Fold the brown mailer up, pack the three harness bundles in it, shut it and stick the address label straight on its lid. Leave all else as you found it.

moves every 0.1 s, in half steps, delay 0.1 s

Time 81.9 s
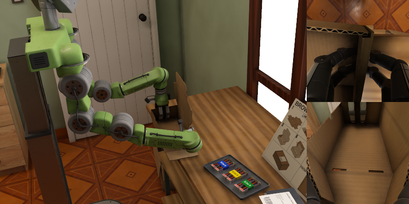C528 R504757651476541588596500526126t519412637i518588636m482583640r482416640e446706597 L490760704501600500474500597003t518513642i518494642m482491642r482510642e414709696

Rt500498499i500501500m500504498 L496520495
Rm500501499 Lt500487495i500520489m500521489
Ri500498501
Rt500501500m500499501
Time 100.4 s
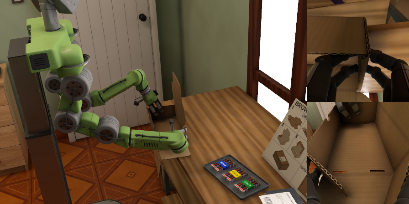C528 R497757654488541591599500513126t519419640i518585639m482581641r482420642e431708598 L486753706542591506487500599004t518516644i518496641m482497642r482516644e387720694

Rt500498499i500502499m500488505r500513505
Ri500501500m500485506r500515506
Rt500502501i500495503m500493503r500506503 Lm500522484
Rt500498500i500499501m500504498r500494497
R500498487t500495498i500502499m500508496r500490494
R503496463t500494497i500504498m500509495r500490493
R505490436498498496500t500505504i500502499m500503499r500498499 Lt500490496m500523484r500482493
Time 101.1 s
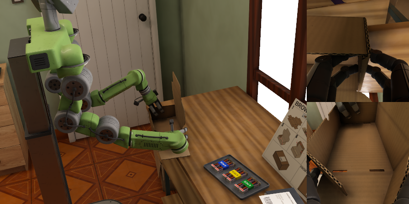C528 R497757652488540591599501513126t519414639i518586639m482586639r482414639e431708597 L486753706542591506487500599004t518516644i518496641m482497641r482516644e387720694

R506486413496492491500t500513508r500499500
R503478415492486484500t500514508m500498501r500499500 Lt500492497i500508496m500521485r500484494
R495470432488480479500t500511504r500499499 Lt500490496i500511494m500523483r500481492
R490460454486476475500t500507501 Lr500481493
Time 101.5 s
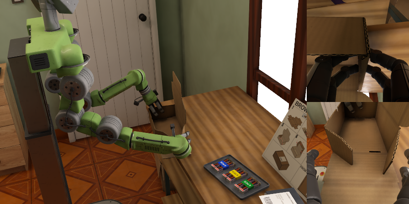C528 R498754635485545588598493520126t519426646i518588638m482587638r482411637e433705593 L487753706542591506487500599004t518516644i518496641m482497641r482516644e387720694

R486456475486476474500t500503500
R485454492486476474500 Lt500493498i500507497m500521486r500485495
R484456499486474474500t500499500e488494508 Lt500491497i500510495m500523483r500483493e500498500
R485458505486474474500e489506510 Lt500490496i500511494m500524482r500481492e500496500
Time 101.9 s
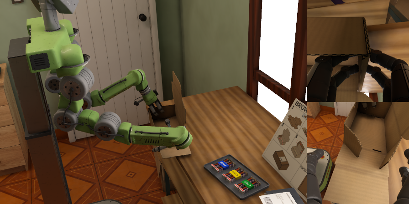C528 R495745630481557580590478538126t519430647i518588638m482587638r482411637e431701594 L486753706542591506487500599004t518516644i518496641m482497641r482516645e387719694

R485462511486476475500
R488464521486476475500t500493498i500495503m500495503r500505503 Lr500481493
R489470534486476475500t500501501i500483508m500483508r500516508
R492476544488476475500t500495499i500496503m500496503r500504503
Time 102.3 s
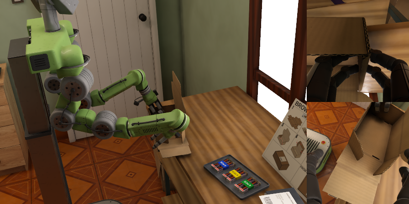C528 R492738633480569569576467556126t519426646i518586639m482585640r482413638e428700597 L486753706542591506487500599004t518516644i518496641m482497641r482516644e387719694

R492478550488476475500t500503501i500494504m500495504r500506504
R494480554486476475500t500504500i500494503m500494503r500506505
R493482556486478474500i500490504m500490504r500509505
R495484555487478473500t500504500i500490502m500489502r500510503
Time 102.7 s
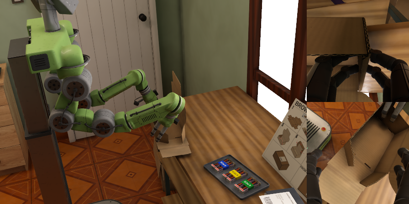C528 R491734643482580558557461572126t519430647i518576645m482576645r482422644e427701600 L486753706542591506487500599004t518516644i518496641m482497641r482516644e387719694

R496488557488476475500t500504500i500490501m500489501r500512501
R501490559488476475500i500487500m500488500r500512500
R504496560488478475500t500505500i500488500m500489500r500512500
R506500561488478475500t500508500i500489500m500490500r500512500 Lt500491497r500482493
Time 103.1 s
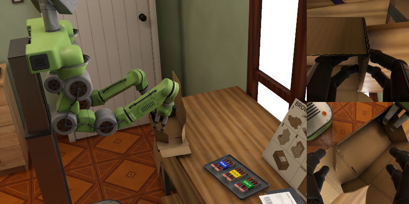C528 R491732656489588547536459584111t519435647i518561647m482561647r482437646e429703605 L486753706542591506487500599004t518516644i518496641m482497641r482516644e387719694

R511504561487476473500t500508500i500495500m500496500r500506500
R514508564487476473500t500508500i500497500m500496500r500505500
R514510564487478473500t500501501i500493501m500493501r500507501 Lt500493498i500508496m500521485r500485495
R514510564487478473500t500508501i500479500m500479500r500521500 Lt500491496i500511494m500524482r500482493
